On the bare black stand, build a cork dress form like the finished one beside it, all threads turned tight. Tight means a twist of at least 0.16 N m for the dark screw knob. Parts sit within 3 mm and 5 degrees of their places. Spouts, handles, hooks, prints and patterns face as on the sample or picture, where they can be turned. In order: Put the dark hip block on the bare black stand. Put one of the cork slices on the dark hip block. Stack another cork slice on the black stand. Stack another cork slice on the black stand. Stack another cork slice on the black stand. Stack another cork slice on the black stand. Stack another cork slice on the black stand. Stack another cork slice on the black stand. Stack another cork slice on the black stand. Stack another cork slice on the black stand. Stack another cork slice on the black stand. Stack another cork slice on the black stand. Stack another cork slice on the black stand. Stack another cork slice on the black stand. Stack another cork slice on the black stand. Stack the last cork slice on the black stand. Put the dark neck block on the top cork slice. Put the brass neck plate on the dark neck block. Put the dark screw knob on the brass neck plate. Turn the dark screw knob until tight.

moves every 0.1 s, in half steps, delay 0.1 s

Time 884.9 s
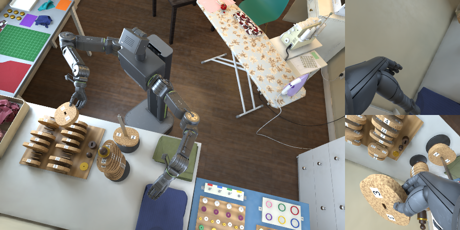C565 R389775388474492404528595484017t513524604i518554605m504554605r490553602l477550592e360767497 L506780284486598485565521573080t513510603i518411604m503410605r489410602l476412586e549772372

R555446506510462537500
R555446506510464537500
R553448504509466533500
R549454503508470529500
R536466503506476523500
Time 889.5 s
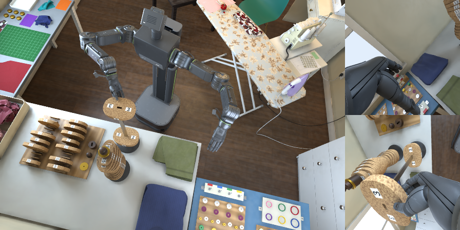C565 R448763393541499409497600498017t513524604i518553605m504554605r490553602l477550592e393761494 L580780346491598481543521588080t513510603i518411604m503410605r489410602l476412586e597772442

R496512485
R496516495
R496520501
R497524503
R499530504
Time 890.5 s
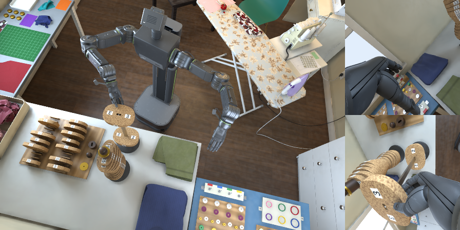C565 R447773389541499409496600497017t513524604i518553605m504554605r490553602l477550592e393766491 L580780346491598481543521588080t513510603i518411604m503410605r489410602l476412586e597772442

R499516504t501519494i499489496m500494497
hold
hold
hold
hold
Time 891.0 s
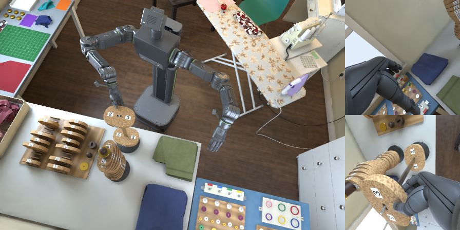C565 R447777389541499409496600497017t513524604i518553605m504553605r490552602l477550592e392768491 L580780346491598481543521588080t513510603i518411604m503410605r489410602l476412586e597772442

R499498504
hold
R499504504
R499514504
R499536504e498512499
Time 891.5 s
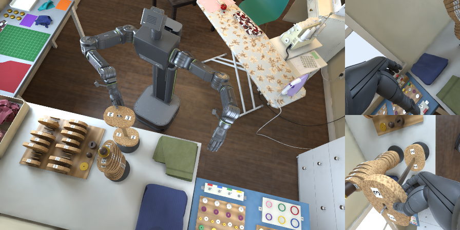C565 R447777389541499409496600497017t514523604i518553605m504553605r490552602l477550592e392769491 L580780346491598481543521588080t513510603i518411604m503410605r489410602l476412586e597772442

R499562504t500520493m500496498e494522500
R499590504
R499614504
R499630504
R499636504
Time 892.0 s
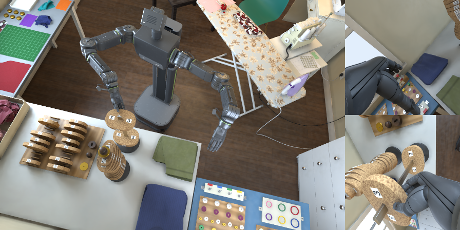C565 R447790389540499409496600497017t514524604i518553605m503553605r490552602l477550592e391773492 L580780346491598481543521588080t513510603i518411604m503410605r489410602l476412586e597772442

R499638504
R501638504
R502638506
R499638504
R500634506
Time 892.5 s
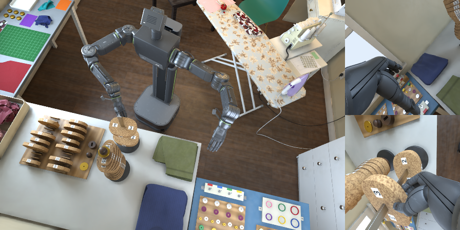C565 R447818388540499409497600497017t514524604i518553605m503553605r490552602l477550592e390788491 L580780346491598481543521588080t513510603i518411604m503410605r489410602l476412586e597772442

R499624504
R499604504
R501580504
R499554504
R499530504
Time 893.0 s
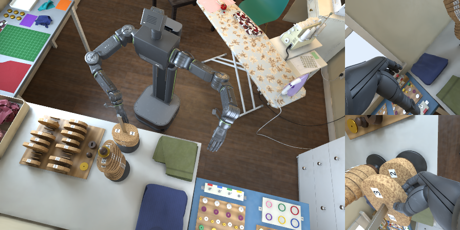C565 R447843388541499409497600497017t514524604i518553605m503553605r490552602l477550592e392804491 L580780346491598481543521588080t513510603i518411604m503410605r489410602l476412586e597772442

R499514504505500503500t499510497i500494498m500498499r500498499
R499506504517500508500t499500500i500499500m500499500r500499500
R501502504526502512500t500499500i500501500m500501500r500501500l500501500
R501498502535502515500t500499500i500502500m500502500r500502500l500502500
R499496502538502517500t500499500i500502500m500503500r500503500l500503500
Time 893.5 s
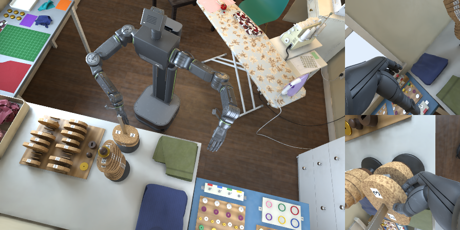C565 R447846389540506409494600504020t513521605i518554605m503554605r490553602l477550592e393801489 L580780346491598481543521588080t513510603i518411604m503410605r489410602l476412586e597772442

R499492504540502518500t500498500i500503500m500503500r500503500l500504500
R498494507540502518500t500495500i500505500m500505500r500507500l500508500
R497498511538502517500t500496500i500505500l500508500
R496504516533502514500t500498500l500508500
R493510521528502511500
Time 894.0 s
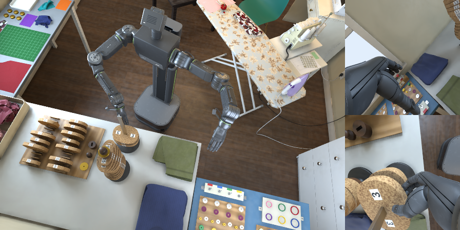C565 R447847389537534414482594530030t513518605i518560605m503560605r490560602l476559592e399791482 L580780346491598481543521588080t513510603i518411604m503410605r489410602l476412586e597772442

R490518525521500509500
R486530533514500506500
R490532548i500499500
R497522565
R507510577e465488530
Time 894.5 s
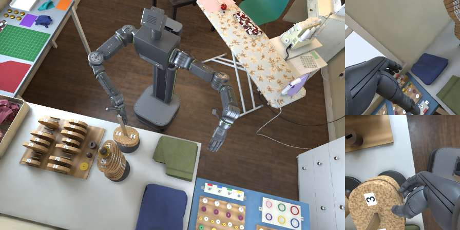C565 R445852396534549419477587543031t513517605i518561605m503561605r490562602l476564592e398790483 L580780346491598481543521588080t513510603i518411604m503410605r489410602l476412586e597772442

R515502585
R516500572
R509500549
hold
hold
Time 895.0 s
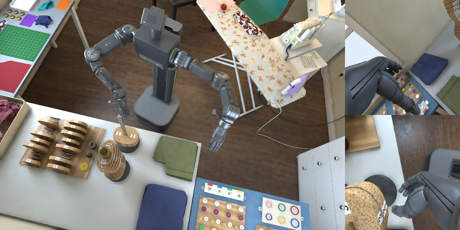C565 R447853408533549419476587543031t513517605i518561605m503561605r490562602l476564592e393788487 L580780346490598481543521588080t513510603i518411604m503410605r489410602l476412586e597772442

hold
hold
B500500499
B503502492
B508505480
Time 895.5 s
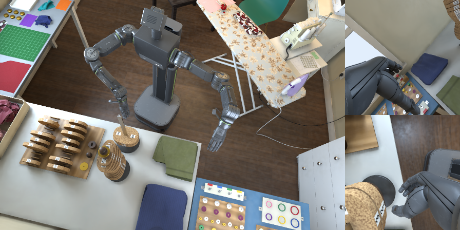C565 R447853409533549419477587543031t513517605i518561605m503561605r490562602l476564592e393788487 L580780346490598481543521588080t513510603i518411604m503410605r489410602l476412586e597772442

B513508464
B518511451
B523513439
B526515431
B528516426
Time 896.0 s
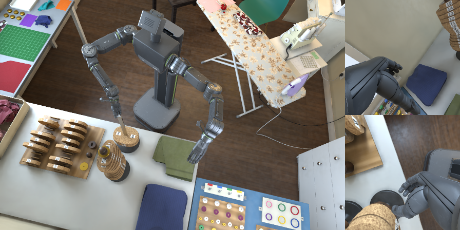C565 R428853410520549415484587547031t513517605i518561605m503561605r490562602l476564592e388788494 L548780325487598483557521580080t513510603i518411604m503410605r489410602l476412586e584772421

B528516425
R501498504500500500500 B527515427
B525514432
B523513439
B519511450
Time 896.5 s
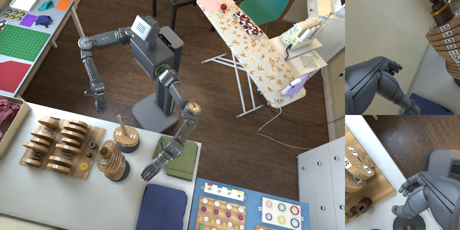C565 R398853417497549413497587549031t513517605i518561605m503561605r490562602l476564592e381788510 L492780304484598487575521562080t513510603i518411604m503410605r489410602l476412586e551772387

B513508464
B507505479
hold
hold
hold
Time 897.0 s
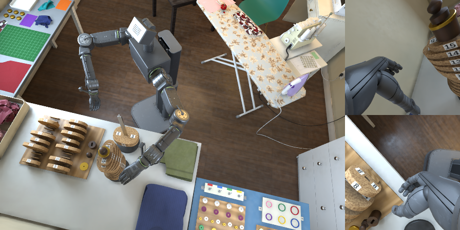C565 R388853421489549414501587549031t513517605i518561605m503561605r490562602l476564592e380788517 L471780300482598488581521555080t513510603i518411604m503410605r489410602l476412586e534772375

hold
hold
hold
hold
hold
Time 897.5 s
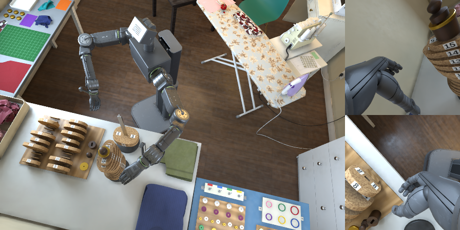C565 R388853421489549414501587549031t513517605i518561605m503561605r490562602l476564592e380788516 L471780300482598488581521555080t513510603i518411604m503410605r489410602l476412586e534772375

hold
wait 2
R500500500499504498500t500501499r500498500l500498499
R500498500496508495500t500507499i500498500m500499500
R499498496493516489500t499502500i500499500l500499500
R496498493490524486500t500504500i500498500l500499500
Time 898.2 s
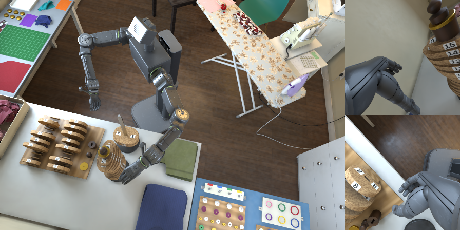C565 R388853421488549414503587549029t513519604i518560605m503560605r490560602l476562591e380788516 L472780300482598488581521555080t513510603i518411604m503410605r489410602l476412586e534772375

R492500488486532481500t501511497i499494499m500496499
R492500486485538477500t500498500i500500501m500499500
R491500484484540473500i500502501
R491500484482542474500
R491500482482542474500
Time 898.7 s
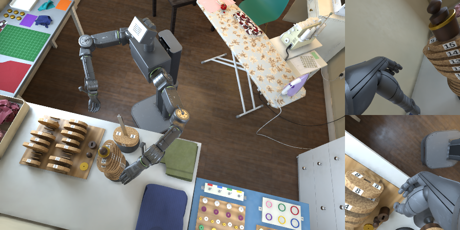C565 R386853418476544414524589539024t513522604i518558606m503558605r490560602l476561591e380792516 L472780300482598488581521555080t513510603i518411604m503410605r489410602l476412586e534772375

R491498482482542474500
R491498482482542474500
R491498482482542474500
R491498482482542474500
R493498481482542472500
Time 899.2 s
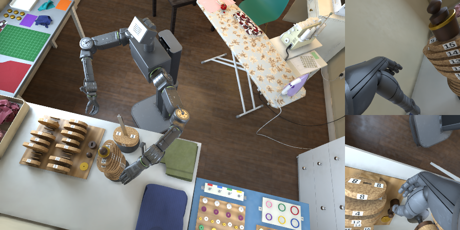C565 R383853414459540419549586518027t513519604i518559606m503559605r490560602l476561591e381797516 L472780300482598488581521555080t513510603i518411604m503410605r489410602l476412586e534772375

R491498482482542474500
R491498482482542474500
R490498480482542474500
R490498480482542474500
R492498479482542474500
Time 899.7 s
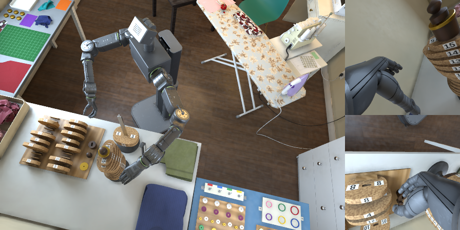C565 R381853410443541428565575491027t513519604i518559606m503559605r490560602l476561591e382802514 L472780300482598488581521555080t513510603i518411604m503410605r489410602l476412586e534772375

R491498482482542474500
R490496480482542474500e512522482
R490496480482542474500e512520482
R490496480482542474500
R490496480482542474500
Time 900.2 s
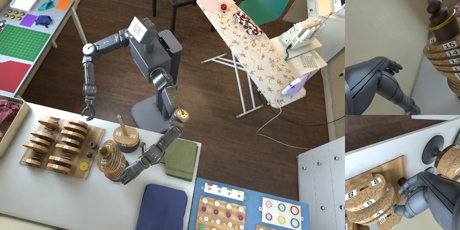C565 R378853406432545442571560463027t513519604i518559606m503559605r490560602l476561591e384807512 L472780300482598488581521555080t513510603i518411604m503410605r489410602l476412586e534772375

R488496480482542474500
R488496480482542474500
R488498480482542474500
R488496480482542474500
R490496480482544474500
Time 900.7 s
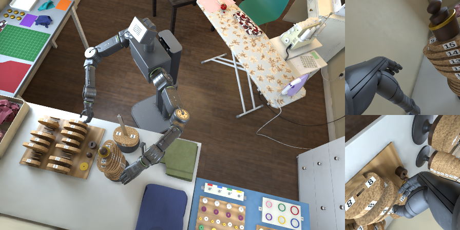C565 R376852402426552457566541437027t513519604i518559606m503559605r490560602l476561591e387812508 L472780300482598488581521555080t513510603i518411604m503410605r489410602l476412586e534772375

R488496480482544474500
R488496480482542474500
R488496480482542474500
R488496480482542474500
R488496480482542474500
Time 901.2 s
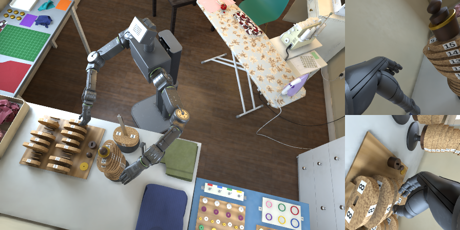C565 R373852398427562473549521416027t513519604i518559606m503559605r490560602l476561591e392817503 L472780300482598488581521555080t513510603i518411604m503410605r489410602l476412586e534772375

R486496481482542474500
R486494481482542474500
R486494481482542474500
R486496481482542474500
R486496481482542474500e525492462
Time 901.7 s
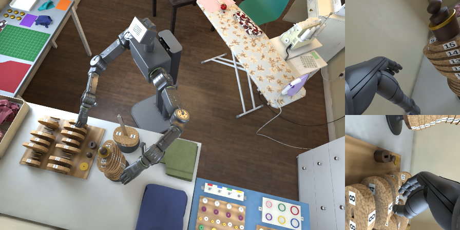C565 R371852394434573486525504403027t513519604i518559606m503559605r490560602l476561591e397820497 L472780300482598488581521555080t513510603i518411604m503410605r489410602l476412586e534772375

R486496481482542474500e517478462
R487494483485540475500e511468464
R488496487486536479500e508468469
R491494490489526484500e507472473
R494496493493518489500e507478481
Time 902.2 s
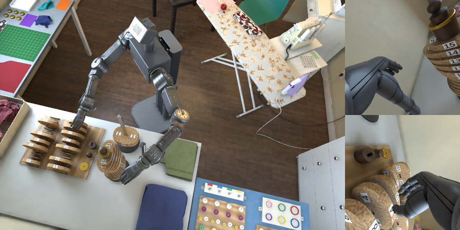C565 R368852390445583495496491400027t513519604i518559606m503559605r490560602l476561591e400817490 L472780300482598488581521555080t513510603i518411604m503410605r489410602l476412586e534772375

R498496499
R501498502497506497500
hold
hold
hold
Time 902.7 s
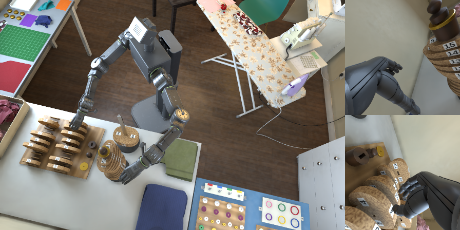C565 R368852389449586497487488402027t513519604i518559606m503559605r490560602l476561591e400814488 L472780300482598488581521555080t513510603i518411604m503410605r489410602l476412586e534772375

hold
R497514505e503496495
R491530506e501494496
R486544508e502494493
R484552509e504496493
R486550508e508496490
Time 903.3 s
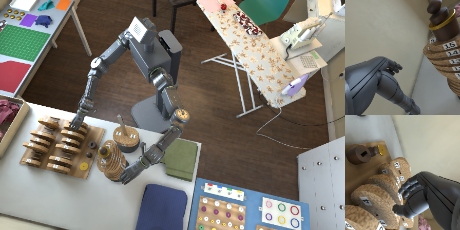C565 R366856389449586497487488402027t513519604i518559606m503559605r490560602l476561591e400814488 L472780300482598488581521555080t513510603i518411604m503410605r489410602l476412586e535772375

R489544507e509494487
R493530506
R495520505
hold
hold
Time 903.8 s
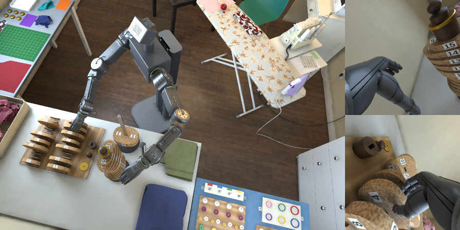C565 R364865390449586497487488402027t513519604i518559606m503559605r490560602l476561591e401813487 L472780300482598488581521555080t513510603i518411604m503410605r489410602l476412586e535772375

hold
Rt500502500i500495499m500498500r500497500l500497500
Rt500504500i500493499m500496500r500495500l500494500
Ri500494500r500495500
Rt500504500i500496500m500496500r500495500l501495500
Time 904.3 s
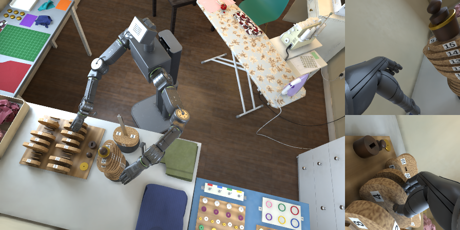C565 R364865390449586496487488402021t513521604i518554605m503556605r490556602l476557592e401813487 L472780300482598488581521555080t513510603i518411604m503410605r489410602l476412586e535772375

Rt500499500i500501500m500496500r500495500l501495500
Rm500496500r500499500l500495500
Rt500505499i500497499m500501500r500499500
Rt501515497i500492498m500500499r500498499
Rt502521494i499489497m500497498r500497499
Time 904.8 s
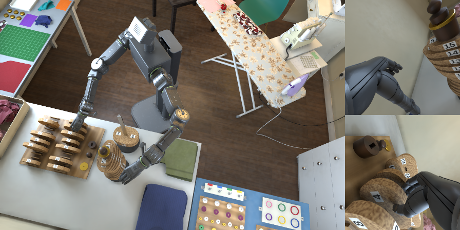C565 R364865390449586497487488402020t513521604i518553605m503554605r490553603l477550591e401813487 L472780300482598488581521555080t513510603i518411604m503410605r489410602l476412586e535772375

Rt502521493i499489496m500495498r500496498
Ri499488496m501494498
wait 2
R501492502m500495498
R501486502
R503472503
R504458505500498500500
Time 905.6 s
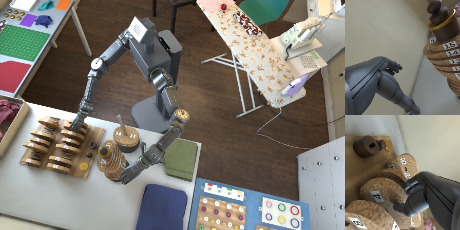C565 R364865389449586497487488402017t513523604i517553605m504553605r489553602l477550591e401813487 L472780300482598488581521555080t513510603i518411604m503410605r489410602l476412586e535772375

R510442508502494506500
R517430510503488512500
R528420513505480519500
R536414517507474525500
R543410521508470531500t500520493r500498500e463454531
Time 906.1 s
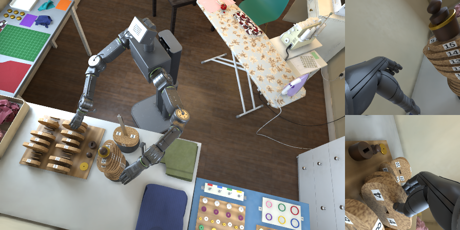C565 R366854390445583495493489401017t514523604i517553605m503553605r489552602l477550591e396809490 L472780300482598488581521555080t513510603i518411604m503410605r489410602l476412586e535772375

R546408523509466535500
R548408522510464537500
R550408524512464536500r501497499
R550410524512464536500
R552412525512464536500
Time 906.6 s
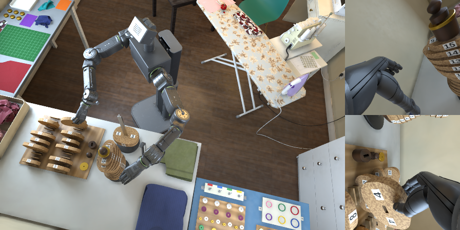C565 R375833394428568484520498402017t513523604i517553605m503553605r490552602l477550591e388797498 L472780300482598488581521555080t513510603i518411604m503410605r489410602l476412586e535772375

R556414524512464536500
R559416525511464539500e487434514
R563418524511464539500
R563420526510464537500
R565420526512464536500
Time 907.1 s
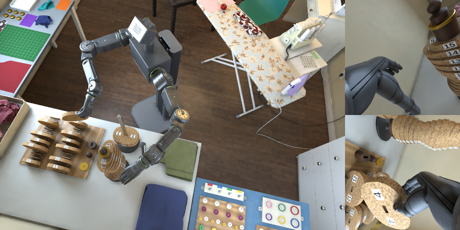C565 R386816398419549469542513410017t513523604i517553605m503553605r490552602l477550591e385785502 L472780300482598488581521555080t513510603i518411604m503410605r489410602l476412586e535772375

R563420526512464536500
R563420526512466538500
R563420526510466537500t499520494m500496499
R563420526510464537500
R563420526510464537500
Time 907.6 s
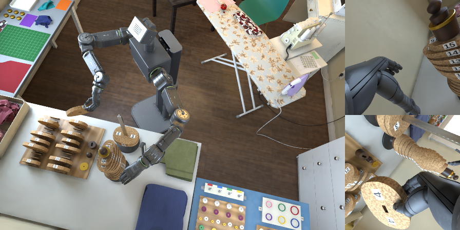C565 R397802401418533454555530422017t513523604i517553605m503553605r490552602l477550591e385774505 L472780300482598488581521555080t513510603i518411604m503410605r489410602l476412586e535772375

R561422527510464537500e517424516
R559424525510464537500
R554430525510464537500
R548440522512464538500
R541452520512464538500
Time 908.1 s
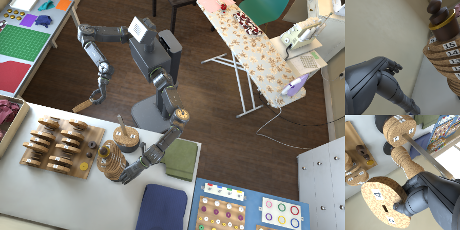C565 R409786405425517436563550440017t513523605i517553605m503553605r490552602l477550591e388760509 L472780300482598488581521555080t513510603i518411604m503410605r489410602l476412586e534772375

R534462518510464537500
R529468517510464537500
R525470516510464537500
R523472516510466537500
R525474516510466537500
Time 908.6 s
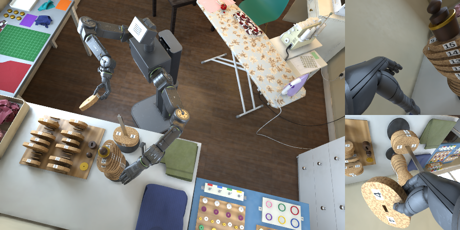C565 R417778408441505420559570461017t513523605i517553605m503553605r490552602l477550591e390751514 L472780300482598488581521555080t513510603i518411604m503410605r489410602l476412586e534772375

R525474516510464537500
R525474516510464537500
R523472516510464537500
R523472516510464537500
R523470515510464537500
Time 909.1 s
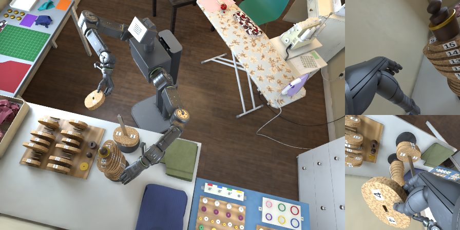C565 R422773410461499408547586480017t513523605i517553605m503553605r490552602l477550591e393744518 L472780300482598488581521555080t513510603i518411604m503410605r489410602l476412586e534772375

R523472515510464537500
R525470514510464537500
R525472514510464537500t499520493
R525472514510464537500
R523472515510464537500
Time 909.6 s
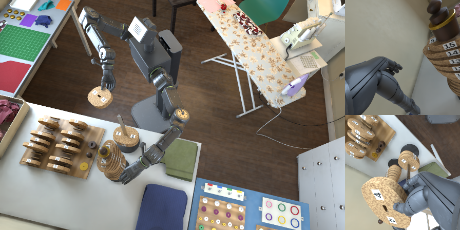C565 R428767412488500401524597497017t513523605i517553605m503553605r490552602l477550591e395740522 L472780300482598488581521555080t513510603i518411604m503410605r489410602l476412586e534772375

R522472513509466535500
R520476511508470531500
R515480510506478523500
R512486507503484518500
hold
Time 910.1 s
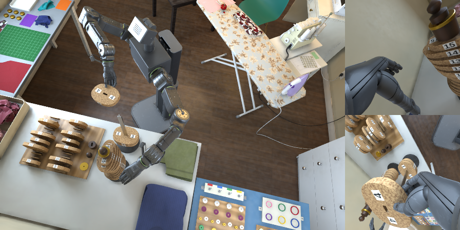C565 R432763414507506400504600506017t512523605i517553605m503553605r490553602l477550591e395740521 L472780300482598488581521555080t513510603i518411604m503410605r489410602l476412586e534772375

hold
hold
hold
B500500501
B498496510
B496490527
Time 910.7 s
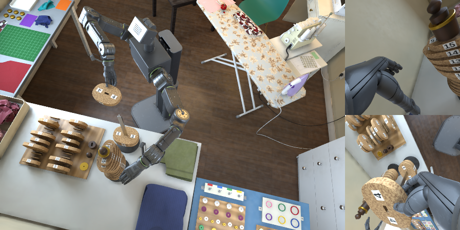C565 R433762414511507401499600507017t512523605i517553605m503553605r490553602l477550591e395740521 L472780300482598488581521555080t513510603i518411604m503410605r489410602l476412586e534772375

B493483545
R503496512 B491479557
B491478561
B492479556
B493484544
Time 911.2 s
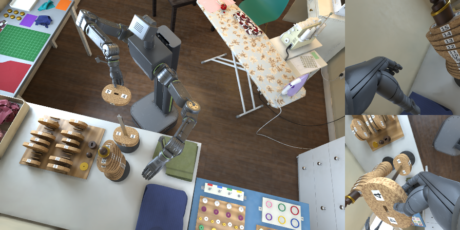C565 R446762414527507404498600506017t512523605i517553605m503553605r490553602l477550591e392740514 L503780308484598485571521567080t513510603i518411604m503410605r489410602l476412586e552772392

B496490527
hold
hold
hold
hold
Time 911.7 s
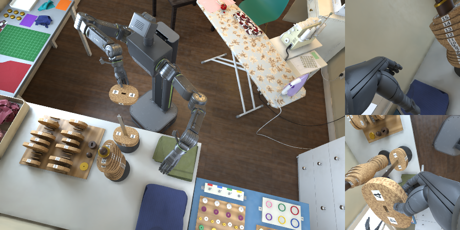C565 R453762414535507407498600507017t512523605i517553605m503553605r490553602l477550591e390740509 L518780314486598484565521573080t513510603i518411604m503410605r489410602l476412586e560772402

hold
hold
hold
hold
hold
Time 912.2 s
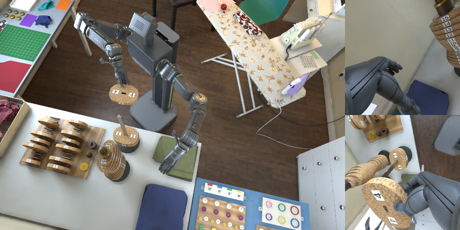C565 R453762415535507406498600506017t512523605i517553605m503553605r490553602l477550591e390740509 L518780314486598484565521573080t513510603i518411604m503410605r489410602l476412586e561772402

hold
hold
R497500488i501488496m500495498r500498499
R494500469499500502500
R488504439499500504500
